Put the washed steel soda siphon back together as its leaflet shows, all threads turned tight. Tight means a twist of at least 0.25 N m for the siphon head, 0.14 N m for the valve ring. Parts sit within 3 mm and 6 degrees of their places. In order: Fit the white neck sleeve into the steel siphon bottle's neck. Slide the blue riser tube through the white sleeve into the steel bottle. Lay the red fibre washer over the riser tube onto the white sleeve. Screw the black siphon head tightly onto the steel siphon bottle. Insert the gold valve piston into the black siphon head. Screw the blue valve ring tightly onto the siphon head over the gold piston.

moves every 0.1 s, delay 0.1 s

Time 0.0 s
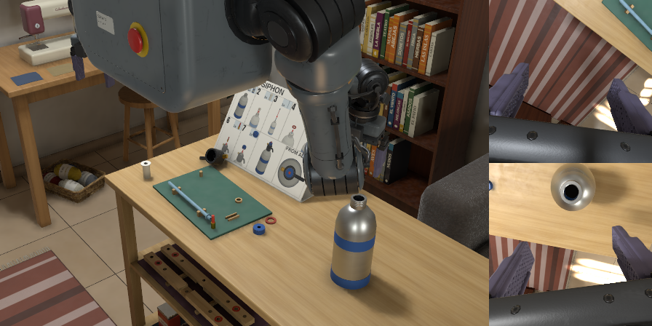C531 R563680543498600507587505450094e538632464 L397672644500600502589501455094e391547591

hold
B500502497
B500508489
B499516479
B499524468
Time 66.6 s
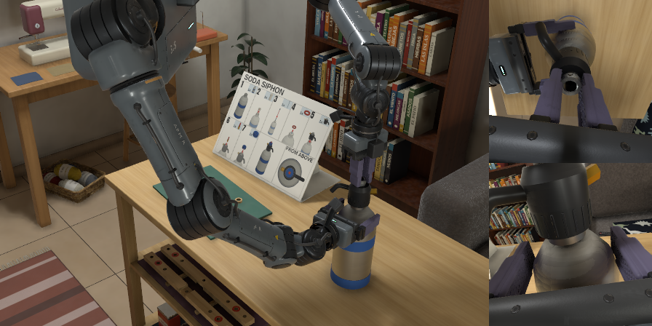C531 R571718555566507575575500434090e482657469 L569696553500600500593500537023e552597617

L500500500500556500500e503484493
L500500500500557500500
L500500500501557500500
L499500500501557500500
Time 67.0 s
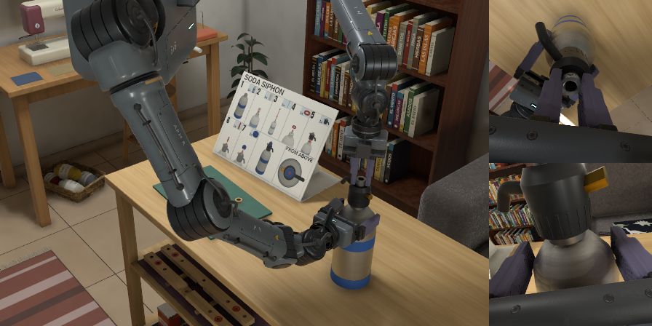C531 R571718555566507575575500434090e482658469 L569696553500600500589500455023e553590614

L499500500501558500500e501482489
L500500500501557500500
L500500500501557500500
L499500501501557500500e499482487
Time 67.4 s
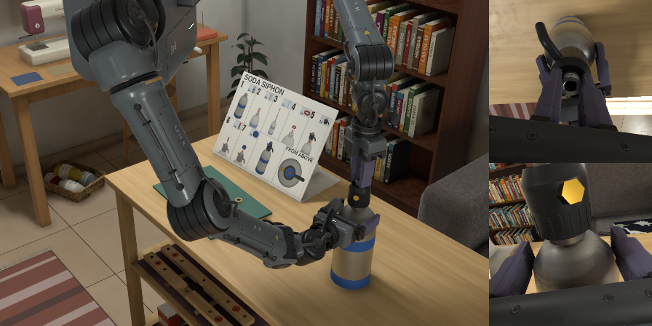C531 R571718555566507575575500434090e482658469 L569696552500600500533500406023e553585611

L499500501501557500500e499488490
L499500501501557500500e500495497
L500500501501557500500e500498498
L500500501501558500500e500500499
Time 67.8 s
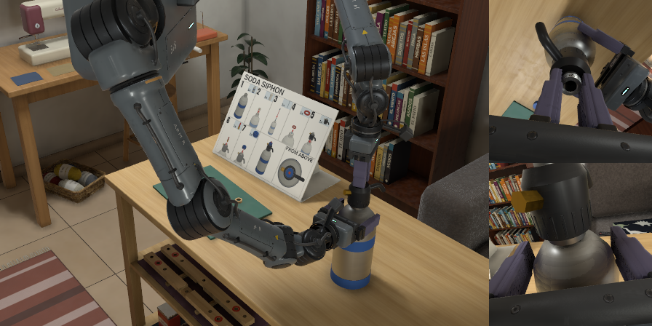C531 R571718555566507575575500434090e482657470 L569696552500600499440500420023e553580608

L500500501501557500500e500503500
L500500501501557500500e500499498
L500500501501557500500e500499498
L500500501501557500500e500501499
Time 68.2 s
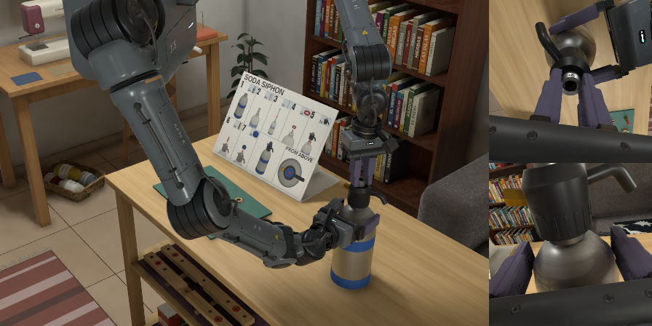C531 R571718555566507575575500434090e482657470 L569696552500600500400500495023e553580608

L500500501501557500500e500499498
L500500501501556500500e500500498
L500500501501549499500
L500500501500540499517
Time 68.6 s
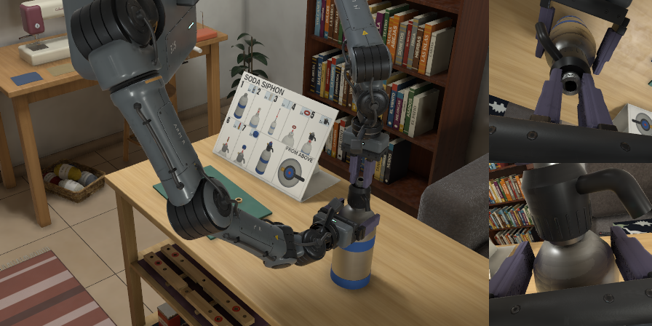C531 R571718555566507575575500434090e482657470 L569697552500600500424500565023e553580608

L500500500500525500500
L500500500500511500500
hold
hold
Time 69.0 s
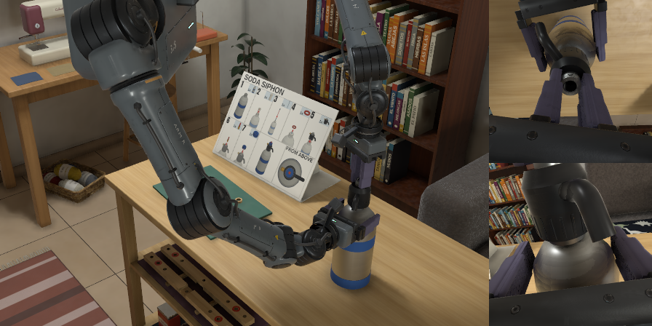C531 R571718555566507575575500434090e482657470 L569697552500600500456500590023e553577606

hold
hold
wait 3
L500500500500484500500
L500500500500466500500
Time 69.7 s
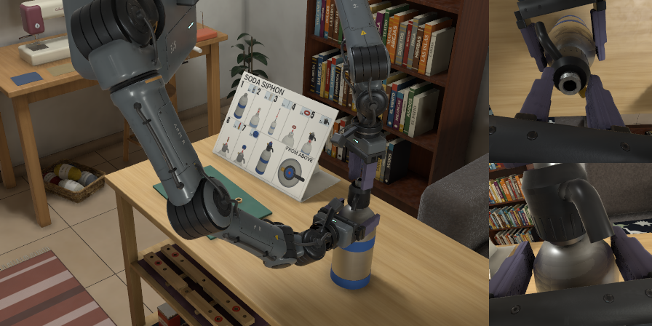C531 R571718555566507575575500434090e482657470 L569697553500600500456500590040e553577606

L500500501500453500500
L500500500500446500500
L500501500500443500500
L500501500500443500500
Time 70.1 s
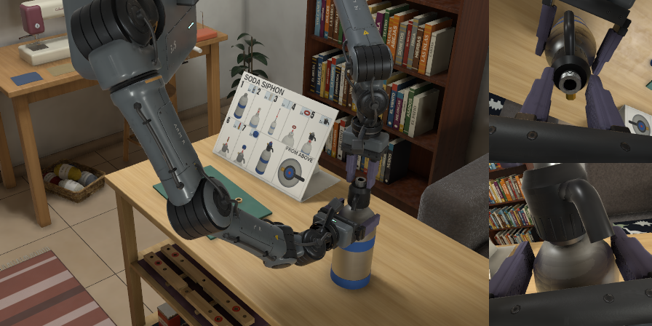C531 R571718555566507575575500434090e482657470 L569697553500600500406500534040e553585611

L500500500500443500500
L500500500500443500500
L500500500500443500500
L500500500500443500500
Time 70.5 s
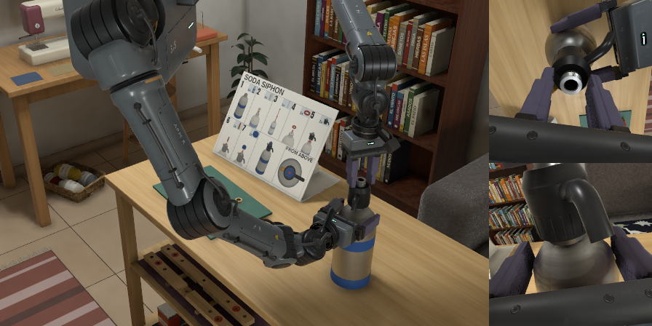C531 R571718555566507575575500434090e482657470 L569697553500600500414500450040e553593615

L500500499501443500500e498512503
L500500500501442500500
L500500500500442499500
L499501500500443499500
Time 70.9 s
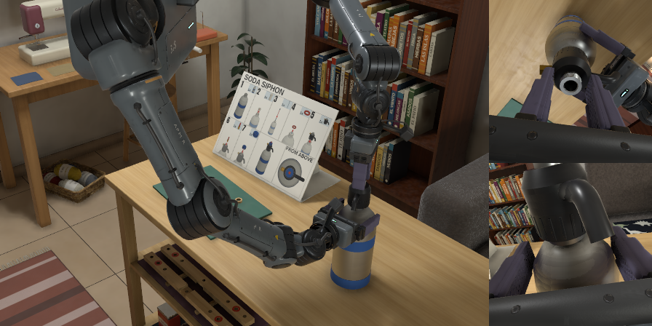C531 R571718555566507575575500434090e482657470 L569696553500600500473500404040e552597616

L499501499500443500500e499504501
L500500500500442500500e500500500
L500499500500442500500e501498498
L499500500500443500500
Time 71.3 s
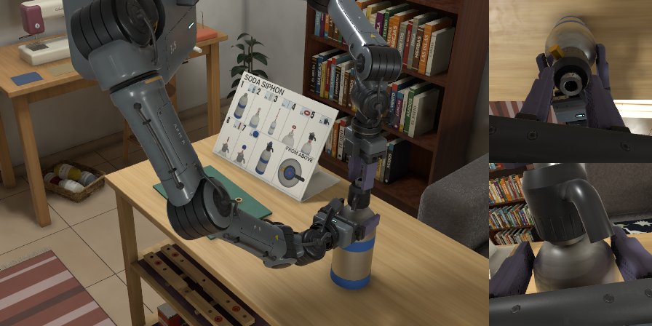C531 R571718555566507575575500434090e482657469 L569696553500600500565500424040e552600618

L500500499500443500500e500500499
L500501500500443500500e500498500
L501500500500442499500e501496498
L499501501500443500500
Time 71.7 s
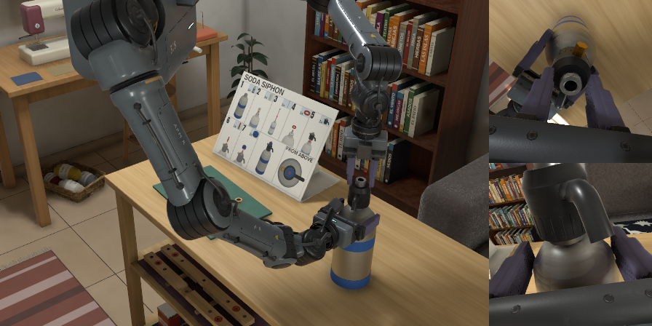C531 R571718555566507575575500434090e482657469 L569697553500600500600500501040e552600617

L500499499500451500500e500499500
L500500500500460500460
L501499499500477500500
L499501501500492500500
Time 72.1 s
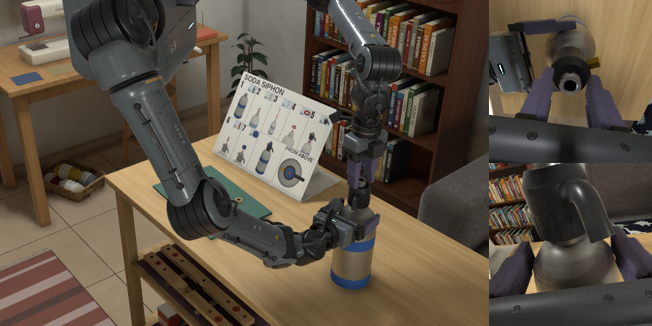C531 R571718555566507575575500434090e482657469 L569696553500600501577499564040e551601618

hold
hold
hold
hold
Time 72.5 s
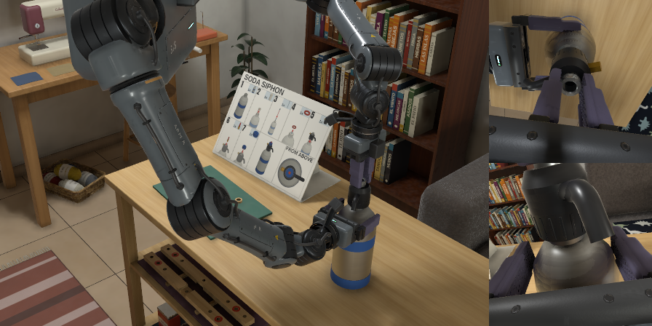C531 R571718555566507575575500434090e482657469 L569697553500600500575499566023e551601618

hold
L500500500500503500500
L500500500500517500500e501494499
L500500500500532500500
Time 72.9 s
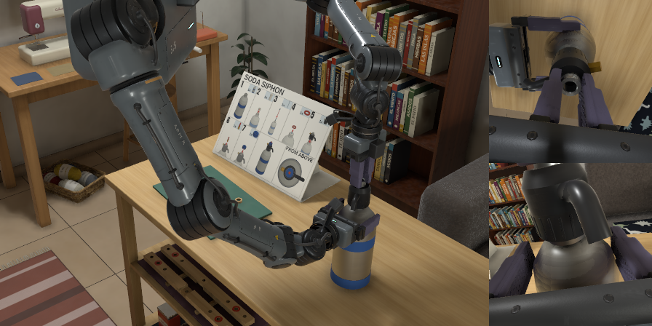C531 R571718555566507575575500434090e482657469 L569697553500600500578499562023e551601618

L500500500500544500500
L500500500500550500500e503486495
L500500500500552501500
L500500500500552501500
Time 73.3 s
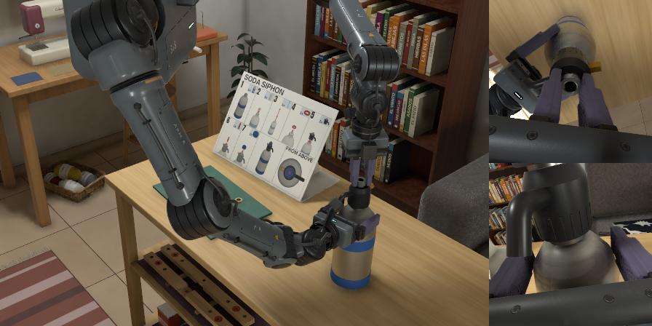C531 R571718555566507575575500434090e482657469 L569697553500600500600500499023e552596617

L499500500501553500500
L499500500501553500500e502485490
L499500500501552500500
L499500500501552500500
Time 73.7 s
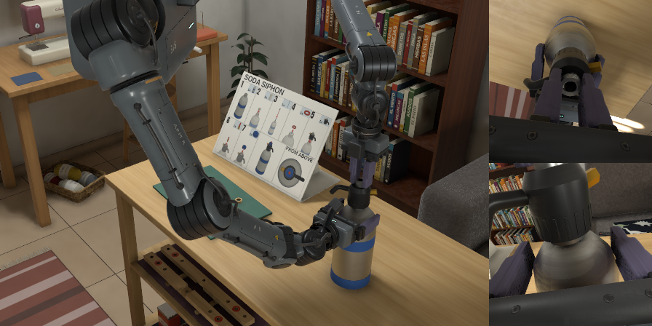C531 R571718555566507575575500434090e482657469 L569697553501600500569500427023e553590614

L499500500501553500500e501484489
L499500500501553500500
L499500500501552500500
L499500501501552500500
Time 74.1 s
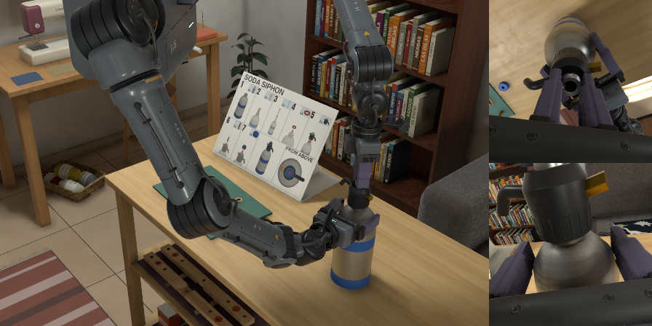C531 R571718555566507575575500434090e482657470 L570697552500600500496500400023e553584611

L499500501501553500500e499492492
L499500501501553500500e500500499
L499500501501552500500
L499500501501552500500e500498498
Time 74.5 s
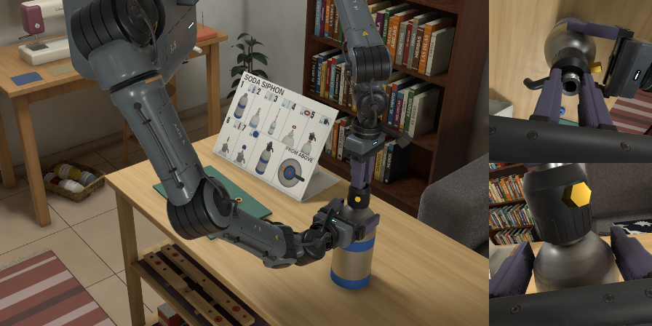C531 R571718555566507575575500434090e482657470 L569697552500600499425500434023e553581609

L500500501501553500500e500503500
L500500501501553500500e500503500
L500500501501552500500e500500498
L500500501501551500500e500500498
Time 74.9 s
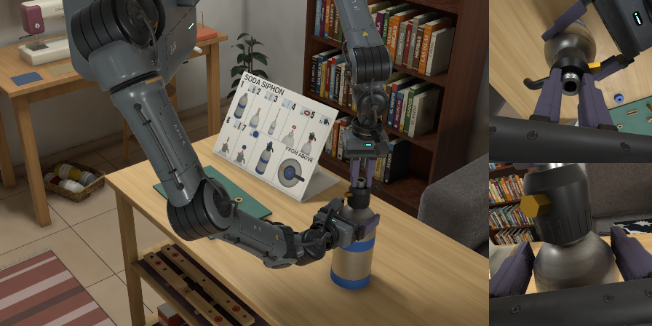C531 R571718555566507575575500434090e482658469 L569697552500600500402500518023e553581608

L500500502501547500500e500498498
L500500501501542499500
L500500500500535500500
L499500500500529501500
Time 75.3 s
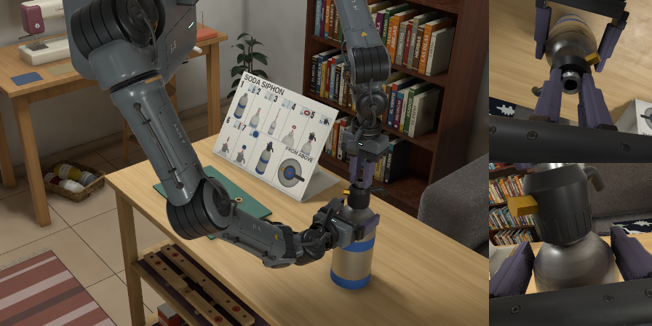C531 R571718555567507574574500433090e481657470 L569697553501600501426500568023e553579607

L499500500500524500500
L499500500500519500500
L499500500500511501500
hold
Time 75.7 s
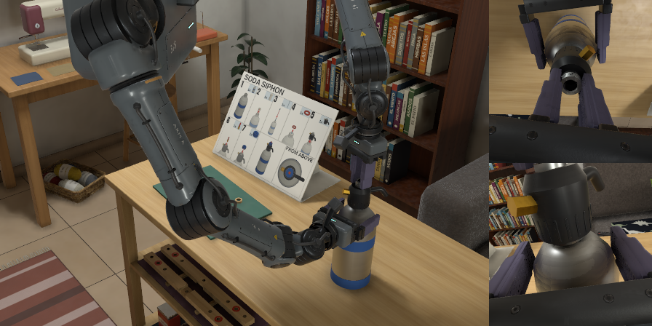C531 R571718555567507574574500433090e481658470 L569697553500600500451500587024e553577605

hold
L499500500500500500521
hold
hold
L500500500
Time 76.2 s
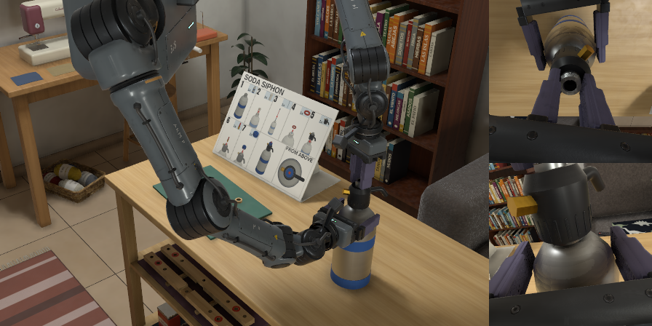C531 R571718555567507574575501433090e482657470 L569697553500600500452500588040e553576605

hold
hold
L500498500
L500489500500499500500
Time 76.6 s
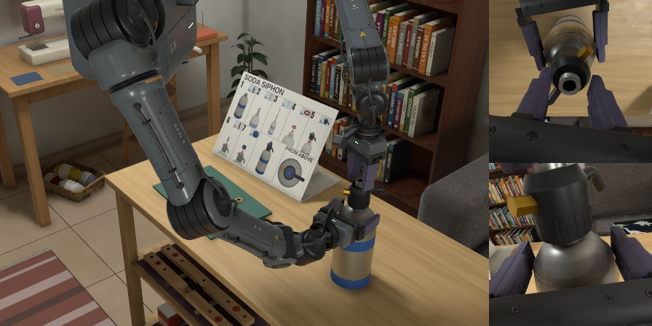C531 R571718555566507574575501433090e482657470 L569697553500600500452500588044e552576605

L497480500498496502500
L489480503494490505500
L479486509491483507490
L467495515488478509500
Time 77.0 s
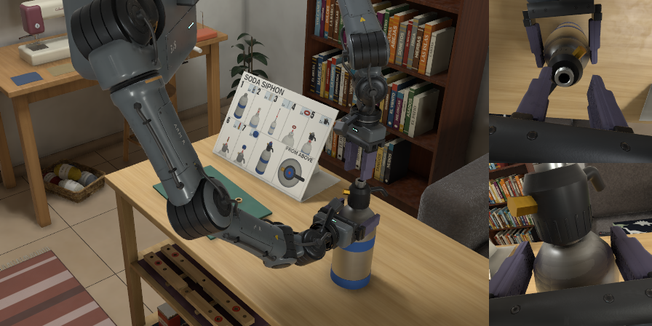C531 R571718555566507574575501433090e482657470 L564689555495600492439503579044e552572616

L457505519487475510500
L453513522487474509500e486535573
L453518523487475507500e478540572
L453523525488476506500e469543568
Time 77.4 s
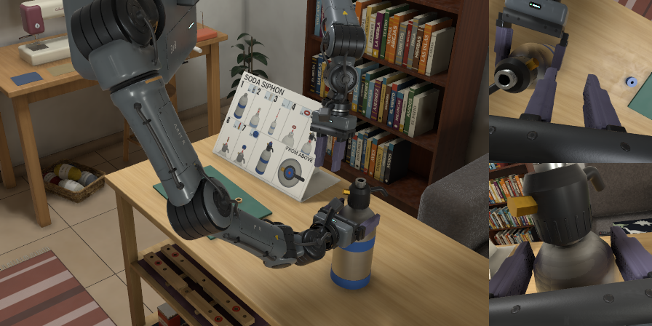C531 R571718555566507574575501433090e482657469 L547693562490595472416507553034e549581639

L454525525489477506500e463540561
L456526525490478505500e458535555
L458527525490480504500e452533550
L458529526490480503500
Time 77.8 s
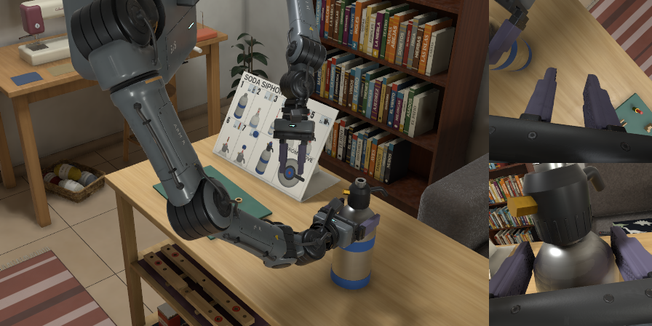C531 R571718555566507574575501433090e482657469 L528703573495589454402505520034e534598666

L457531526491480502500
L457532526491481501500
L458533527491481500500
L459534529492481500500
